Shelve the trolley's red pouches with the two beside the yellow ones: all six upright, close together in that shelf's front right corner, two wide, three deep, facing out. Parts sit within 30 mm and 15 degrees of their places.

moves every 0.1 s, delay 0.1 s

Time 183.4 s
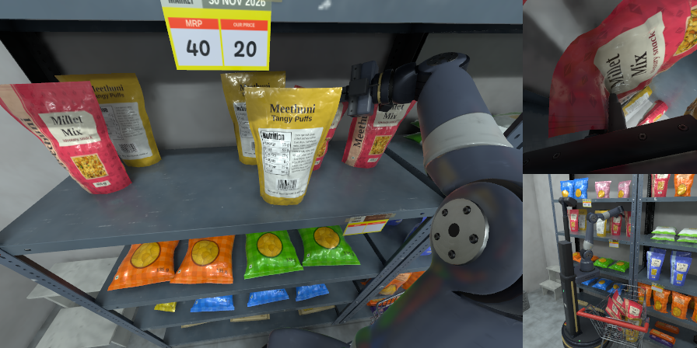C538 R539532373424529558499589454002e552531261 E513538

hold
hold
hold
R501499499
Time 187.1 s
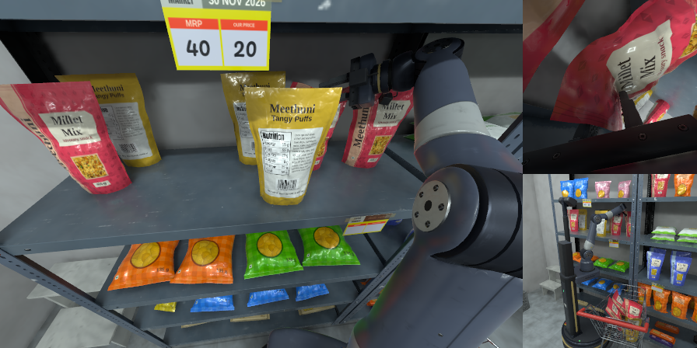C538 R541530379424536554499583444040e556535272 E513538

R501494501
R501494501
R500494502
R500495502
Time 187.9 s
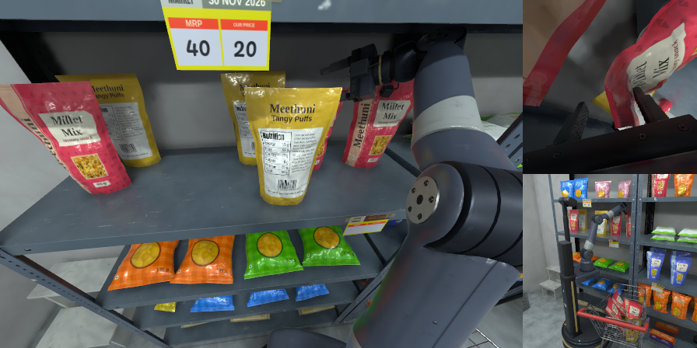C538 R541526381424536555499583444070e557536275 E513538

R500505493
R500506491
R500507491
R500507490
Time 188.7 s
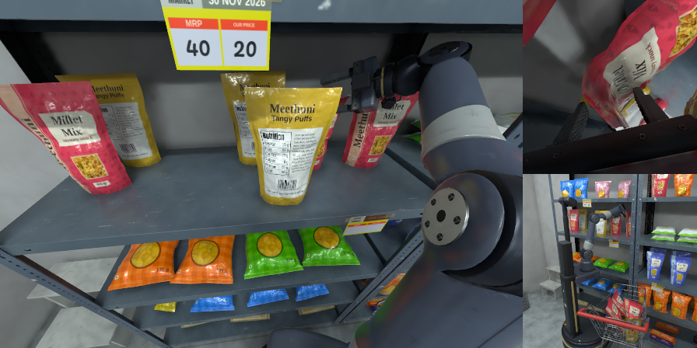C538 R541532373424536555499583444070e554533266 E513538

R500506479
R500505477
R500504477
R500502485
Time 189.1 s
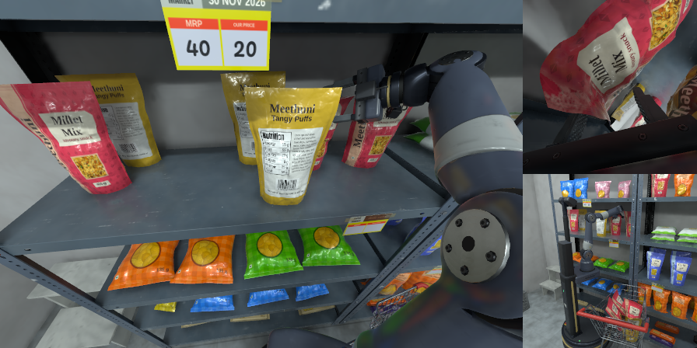C538 R541535364424536555499583444070e551530257 E513538

R500500495
hold
hold
hold
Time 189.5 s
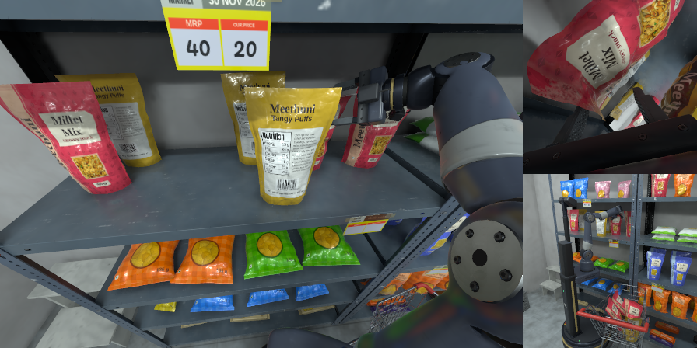C538 R540535362424536555499583444070e550530254 E513538

hold
hold
hold
hold
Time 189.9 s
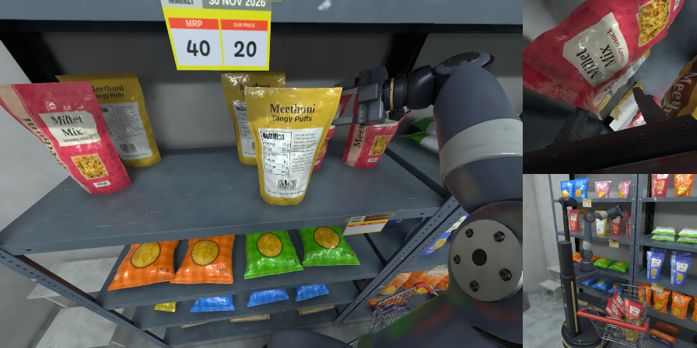C538 R540535362424536555499583444070e550530254 E513538

hold
hold
hold
hold
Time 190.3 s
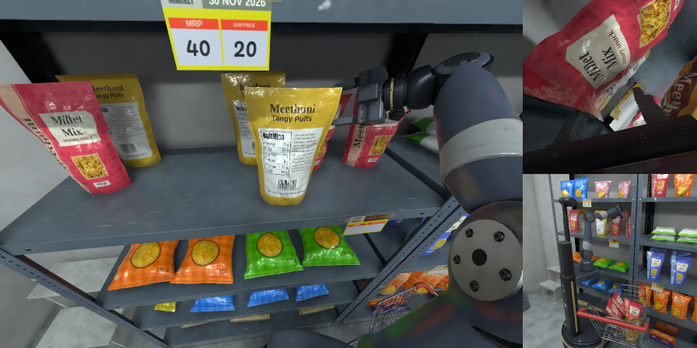C538 R540535362424536555499583444070e550530254 E513538

hold
hold
hold
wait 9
R511500491
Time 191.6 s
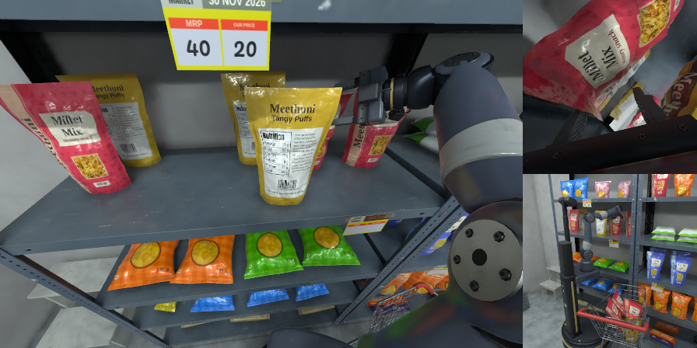C538 R540535362424536555499583444070e550530254 E513538

R521500483500500500535
R525499478501500501500
R523499476503499501500
R517494466508497501500
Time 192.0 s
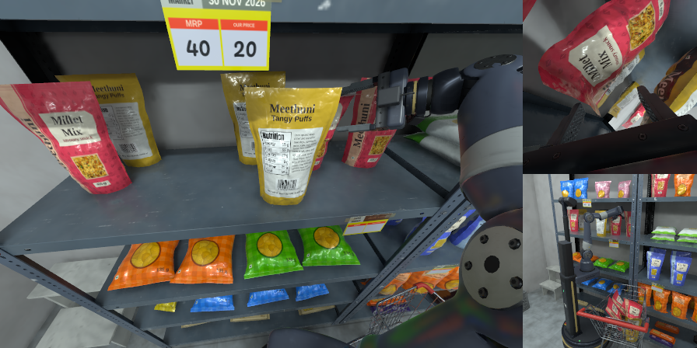C538 R549535355424534555498584445087e550530252 E513538

R507488456512496501500
R490482452516494500500
R474481454519492499500
R459489464519490496500
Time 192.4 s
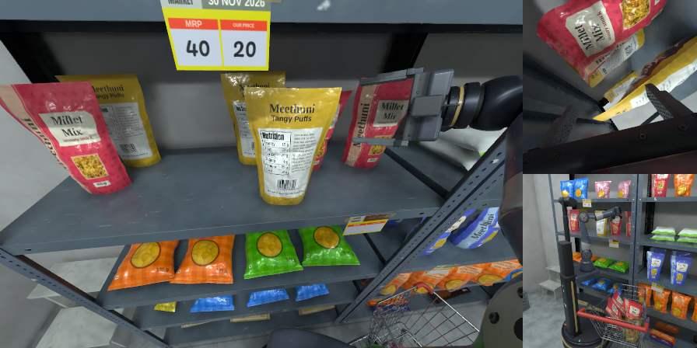C538 R549529337420522556501593464105e544529242 E513538

R449498474518490494500
R445506482516490493500
R445512486514491493500
R446516489513493492500
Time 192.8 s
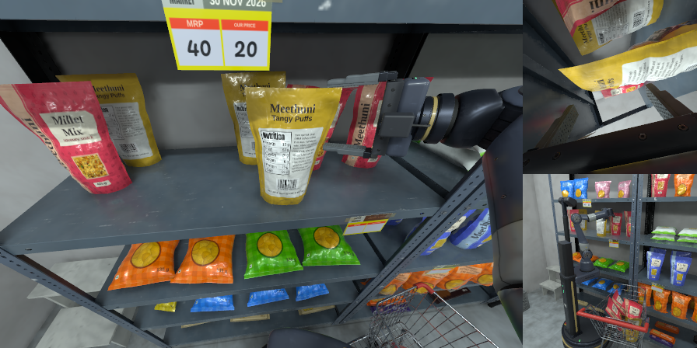C538 R527529326414516549512599490105e534531228 E513538

R446517491514494491500
R445518493514494490500
R445518495515494490500
R445515499516495490500
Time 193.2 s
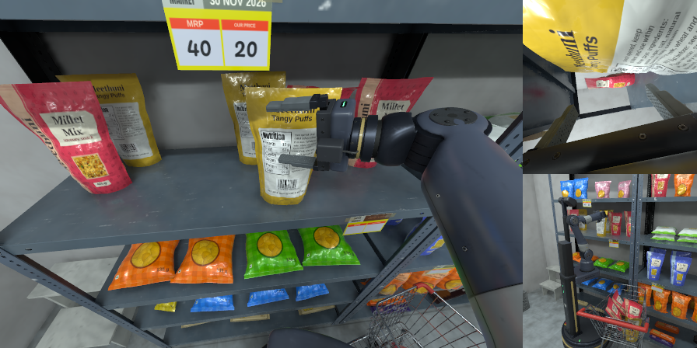C538 R503537322412518544525596513105e538534215 E513538

R445513502516495489500
R445510506516496489500
R445508508517496489500
R443506510519497489500
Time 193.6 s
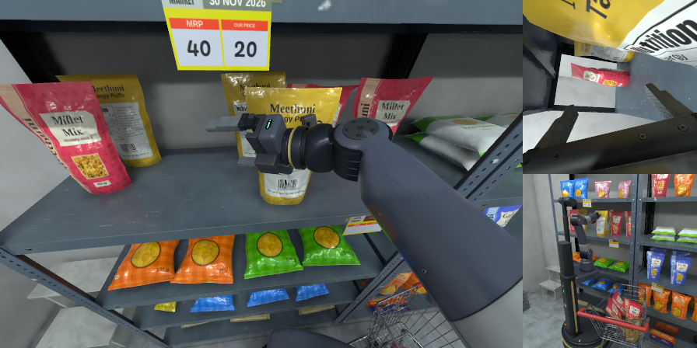C538 R478542323412521543538585537105e550534215 E513538

R444503511520497490500
R443501511520497490500
R443500512520498491500
R443498512521497491500
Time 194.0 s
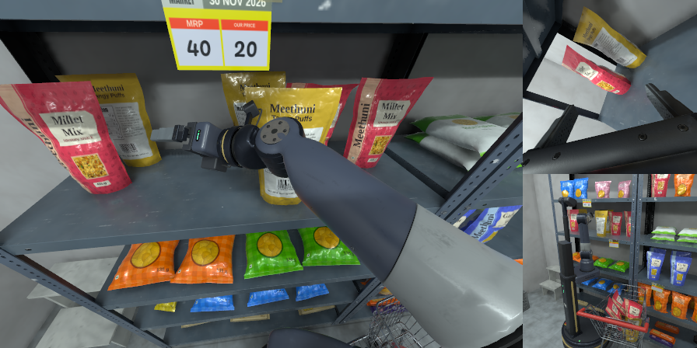C538 R453544327413522545548563561105e553530229 E513538

R443496513523497491500
R445493513523497492500
R446489513523497493500
R450484512523496493500
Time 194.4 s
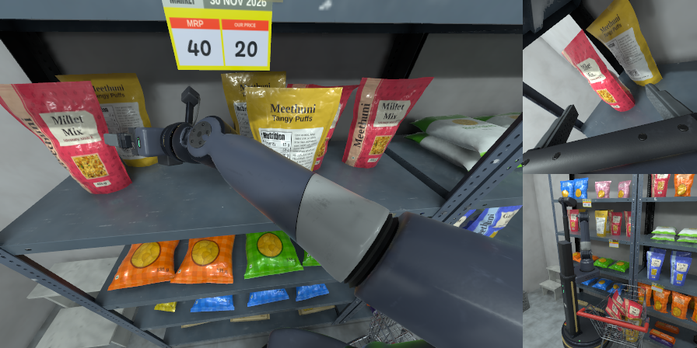C538 R429542333414518548551532580105e543529244 E513538

R456481511521496494500
R466481509518497495500
R476484506513498497500
R489490503507499499500
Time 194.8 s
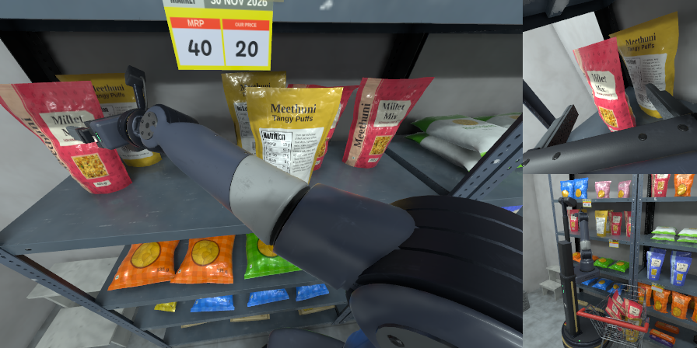C538 R412535337413512548548504587105e530531255 E513538

R497496501
hold
hold
hold
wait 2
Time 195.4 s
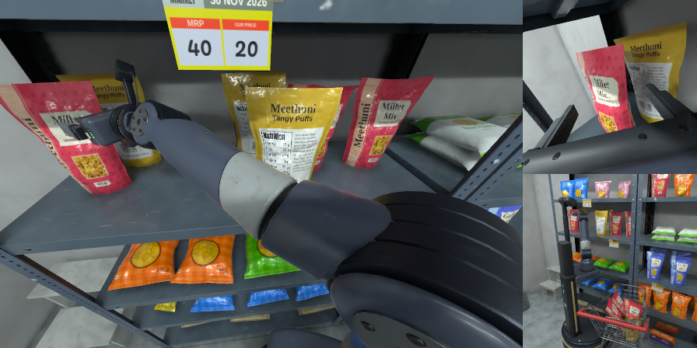C538 R409534338413510548548500588105e527532257 E513538

R502500500
hold
R502499500
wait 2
R487500508
R473502517
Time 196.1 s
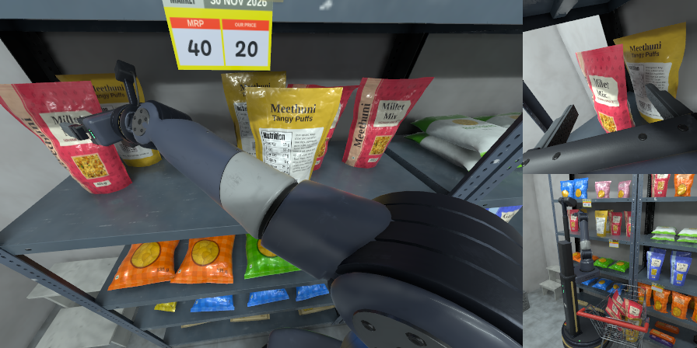C538 R410534338413510548548500588105e528532257 E513538

R466504521
R468502519
R471502516
R474503515
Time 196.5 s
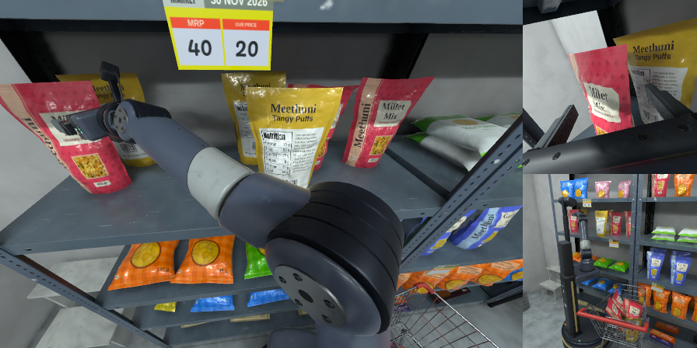C538 R396535346413511548548500588105e515537266 E513538

R476503514
R478503512501500500460
R483502505501500500460
R490500499500500500460
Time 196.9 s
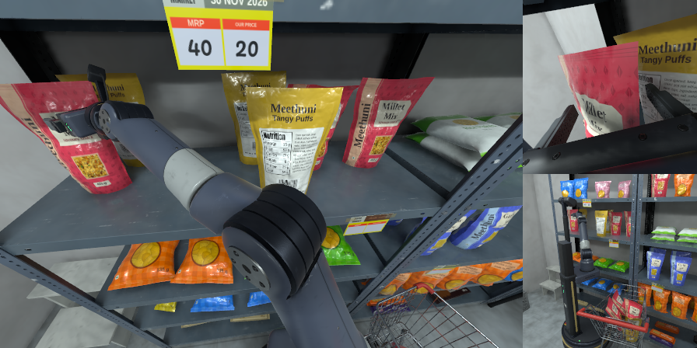C538 R384537352413511548548500588103e503545274 E513538

R496499496500500501460
R499498496500500501460
R500499497500500500460
R500499497500500500490
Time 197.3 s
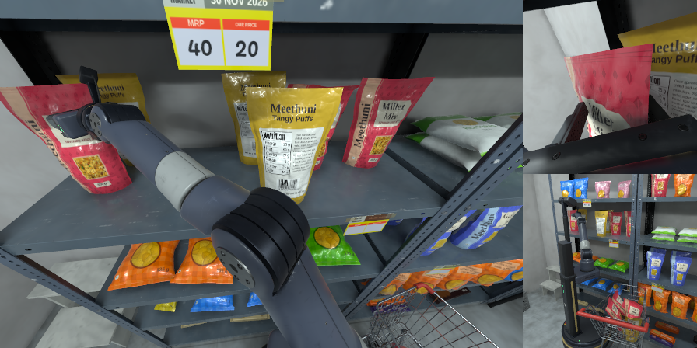C538 R381537351413510548548500588063e500547275 E513538

R500500497500500500490
R500499497500500500490
R500499497500500500490
R500499497500500500490
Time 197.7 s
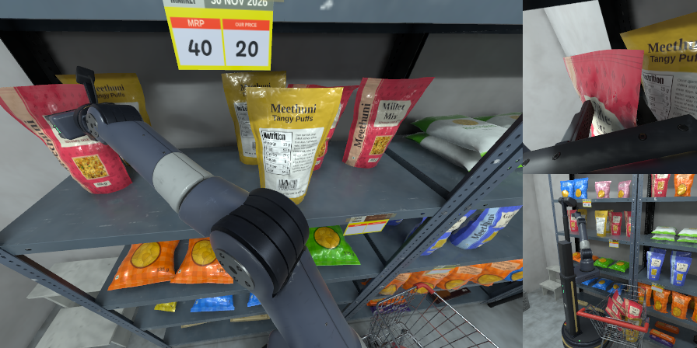C538 R380537350413510548548500588048e500547274 E513538

R500499497500500500490
R500499497500500500490
R500499497500500500490
R500499497500500500490
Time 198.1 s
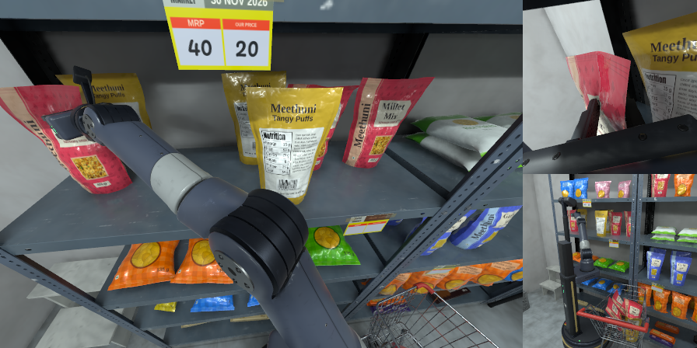C538 R380537349413511548548500588030e500547274 E513538

R501499498500500500490
R502499499500501500490
R502499499501501500490
R501499499501500500493
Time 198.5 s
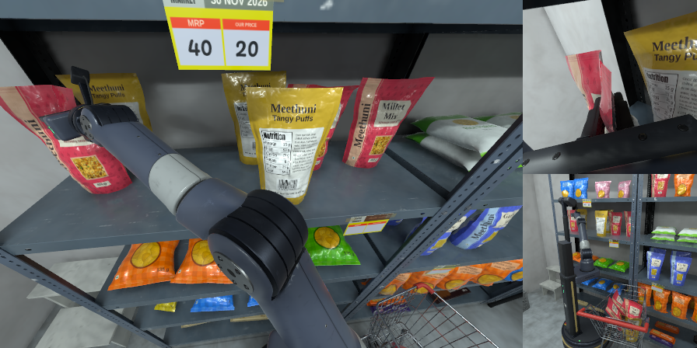C538 R379538349413511548548500588013e500547274 E513538

R502499500500500500494
R502499500
hold
hold
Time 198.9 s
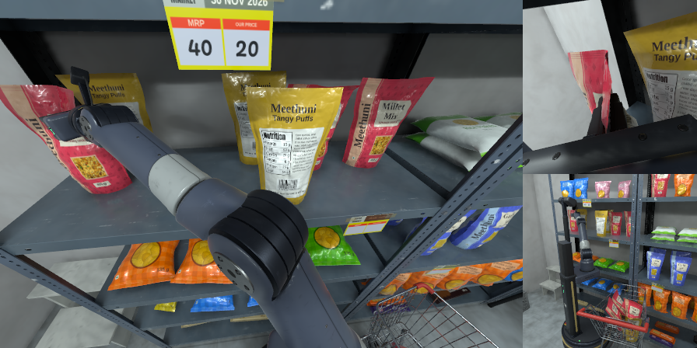C538 R379538349413511548548500588005e500547274 E513538

hold
R502499499500500500490
hold
hold
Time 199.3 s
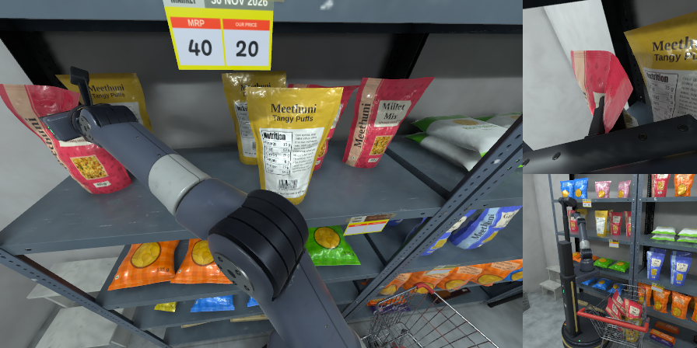C538 R379538349413511548548500588003e500547274 E513538

hold
hold
hold
hold
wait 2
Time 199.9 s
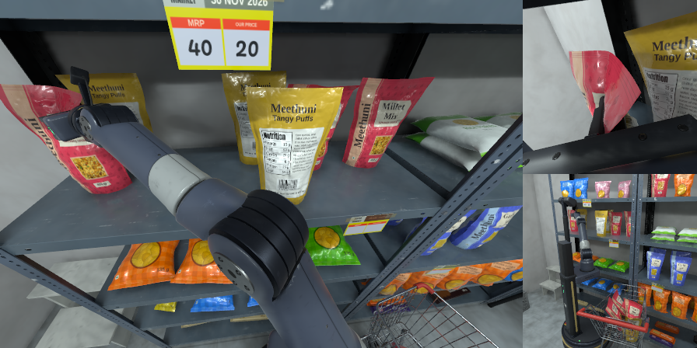C538 R379538349413511548548500588003e500547274 E513538

hold
hold
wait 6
R501497500
R501495500
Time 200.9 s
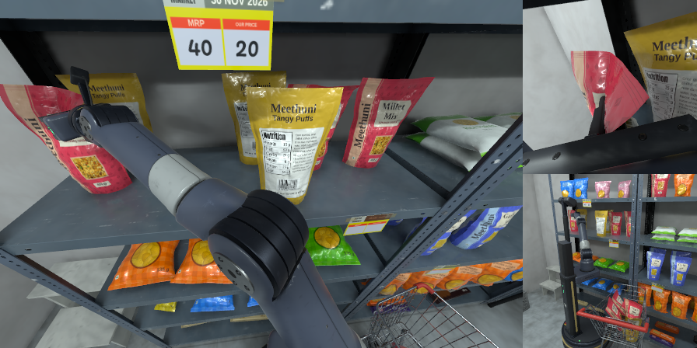C538 R379538349413511548548500588002e500547274 E513538

R502491499
R503487499500500501500
R503481497
R504478493
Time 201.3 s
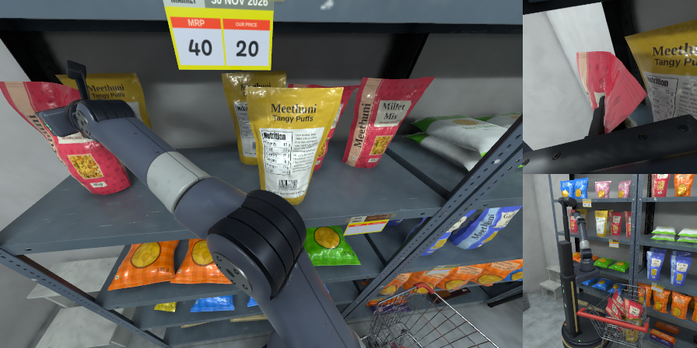C538 R380535349413511548548500588003e499548274 E513538

R509480482
R515487471
R519492461
R521497455
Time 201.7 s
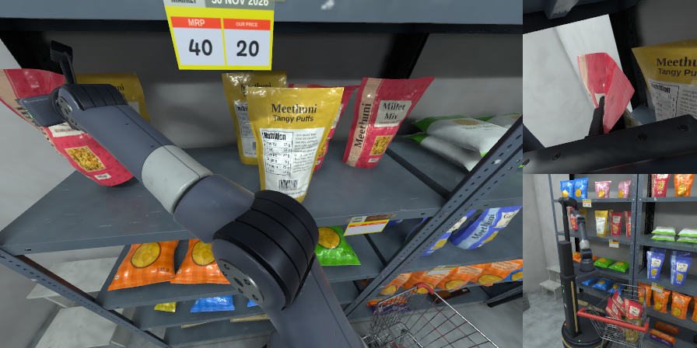C538 R383528342413510548548500588002e504543269 E513538

R522499450500499500500
R522500446500498500500
R519501444500496500500
R517502443500494500500
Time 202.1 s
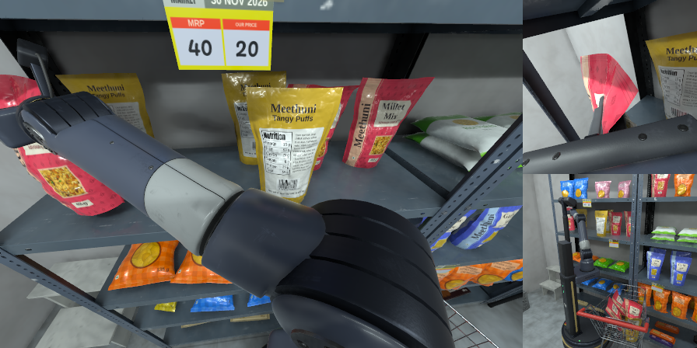C538 R392527321412510547547500588002e519534256 E513538

R515502446500494500500
R513502450500494500500
R510502457500494500500
R508502464500495501500
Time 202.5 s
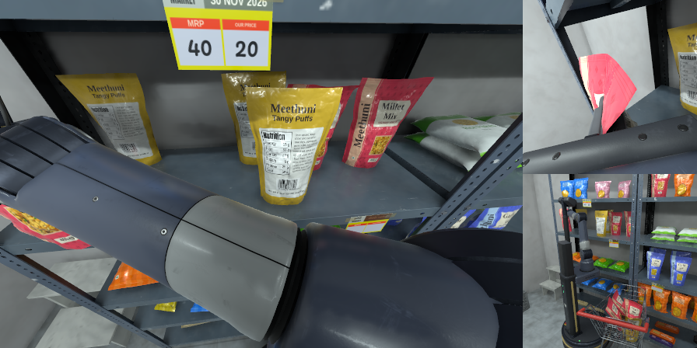C538 R399529295408510538539500592002e535530246 E513538

R507501470500496501500
R506500476500497500500
R505500484500498500500
R504500490500498500500
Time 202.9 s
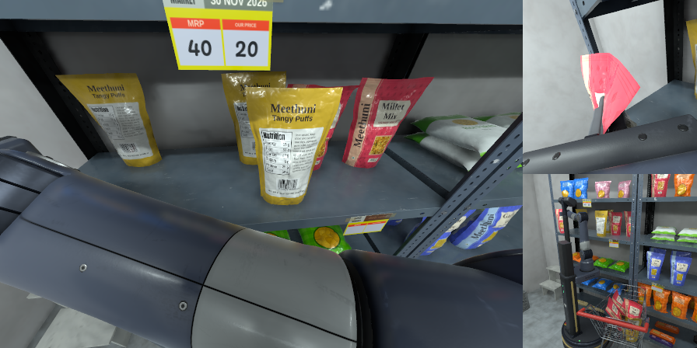C538 R401530283406510533534500594002e540529244 E513538

R502499495
hold
hold
hold
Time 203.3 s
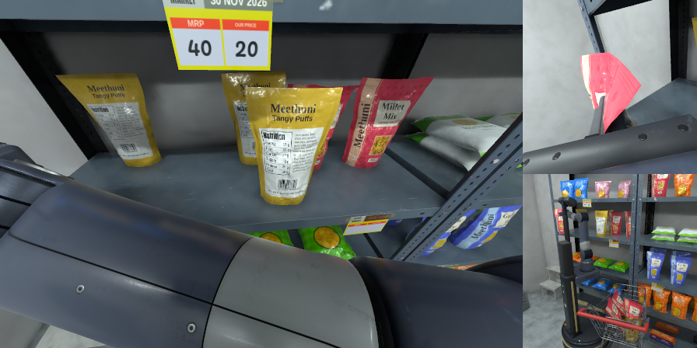C538 R402530281406511532532500595003e540529244 E513538

R502498500
hold
hold
hold
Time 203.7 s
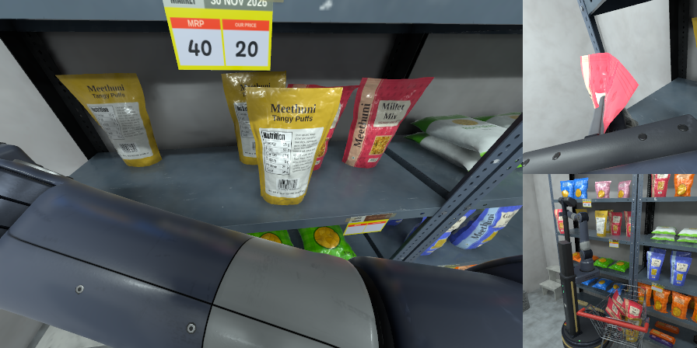C538 R402530281406511532532500595002e540529244 E513538

B493496491
R502498500500500501500 B481490475
B467483458
B457479446
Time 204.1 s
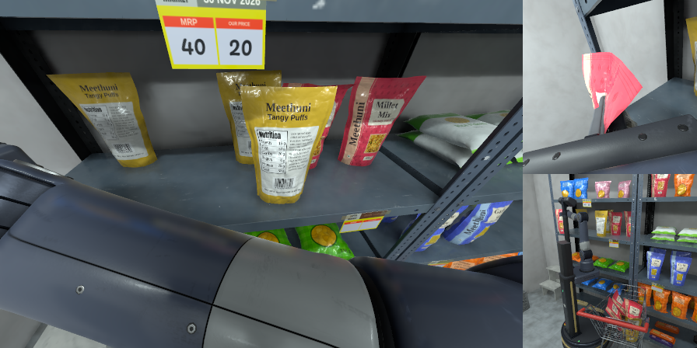C538 R403530281406511533534500594002e541529241 E513538

B453477441
B455478443
B463482452
B474487465
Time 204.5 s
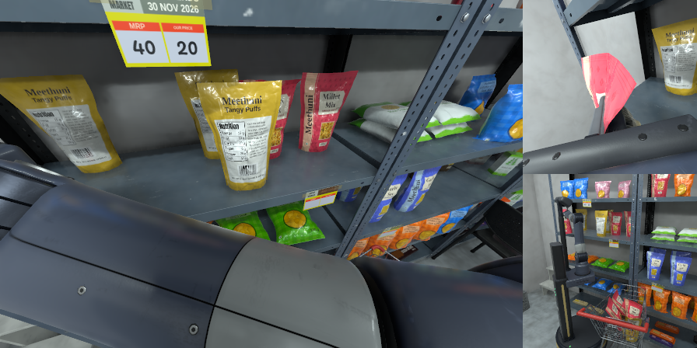C537 R402532290407510536536500593002e538531248 E513538

B488494484
hold
hold
hold
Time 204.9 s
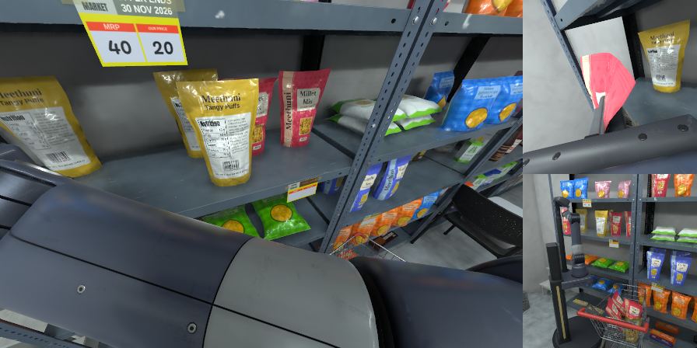C538 R404532285405510531531500595003e543531251 E513538

R502498499
hold
hold
hold
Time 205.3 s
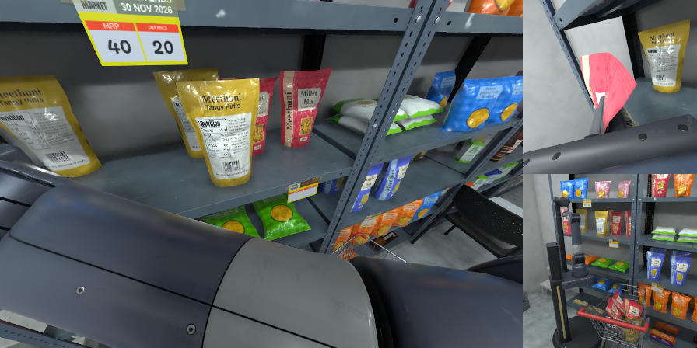C538 R404532285405510531531500595003e543531250 E513538

hold
hold
hold
R505499502
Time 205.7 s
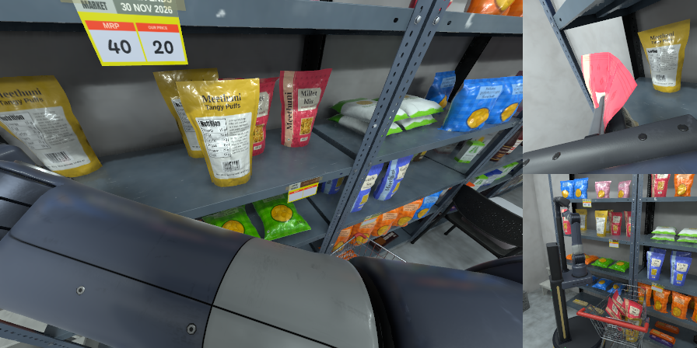C538 R404532285405510531531500595002e543531250 E513538

R509500504500501500500
R514501507500502500500
R519501510500503500500
R526501513500504500500
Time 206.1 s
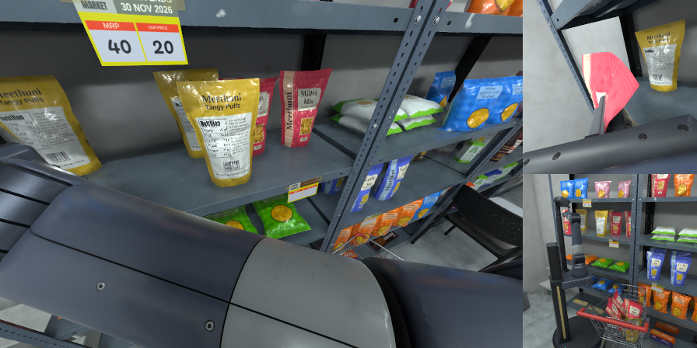C538 R408533287406511533533500594002e547531249 E513538

R532502516500505500500
R539501518500506500500
R545501520500507500500
R552500522500508501500
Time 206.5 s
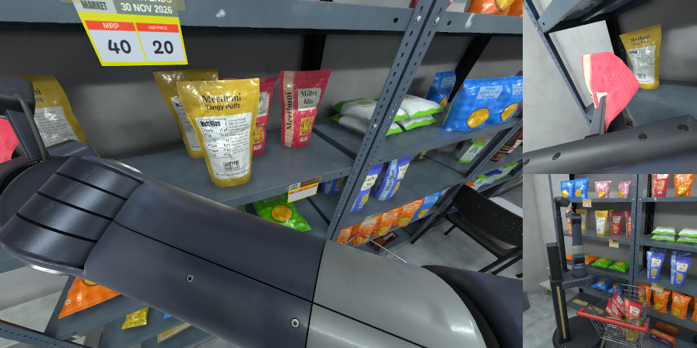C538 R420534294408511539539500592002e555531247 E513538

R557501524501509501500
R561502524500510500500
R562503524500511500500
R563504523500513500500
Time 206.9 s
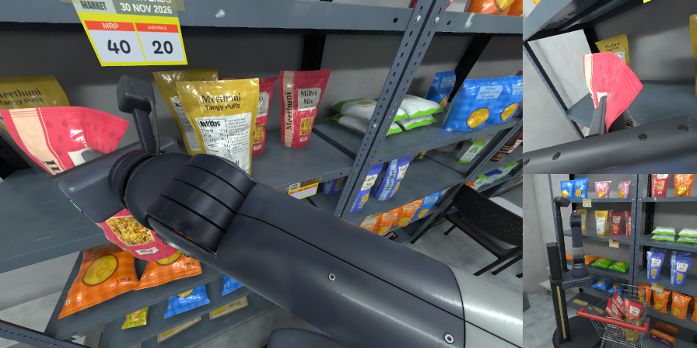C538 R446535305415510552552500585002e574536235 E513538

R563505523500513500500
R564504523500514500500
R564502522500515500500
R565498523500516500500
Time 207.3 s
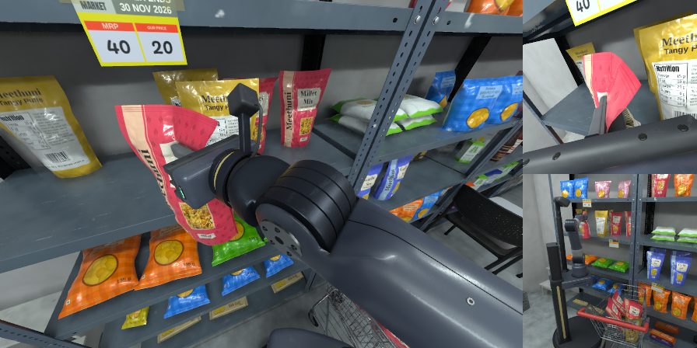C538 R470537314425510565565500576002e579540223 E513538

R564493523500517500500
R561484524500516500500
R559475525500515500500
R556470527500514500500
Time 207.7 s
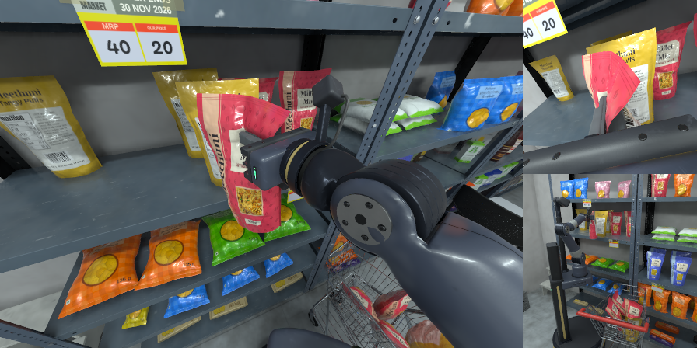C538 R497534324442511581581500558002e573546206 E513538

R554471529500512500500
R554481531501510500500
R552493534501508500500
R537502544501502500500
